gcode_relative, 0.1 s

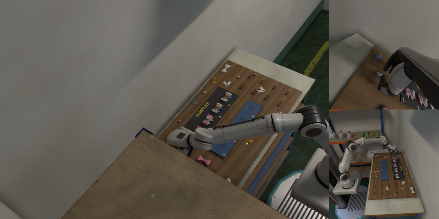R 688 399 875, 7 -1 -100, 100 -2 7, 5, tips 24 47 155, 25 86 157, 9 62 105, -14 57 94, -30 55 85. Base. Camera 72 996 2332, 45 -42 -79, -78 -62 -12

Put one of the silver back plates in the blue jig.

G91 G1 X1.1 Y0.0 Z-1.1 A0.0 B0.0 C0.0 S0.0
M100 (thumb) 1.0 1.0 -2.0
M100 (index) 1.0 -1.0 -2.0
M100 (middle) 0.1 0.0 -1.1
M100 (ring) 0.1 0.2 -1.7
M100 (little) 0.3 -0.3 -1.1
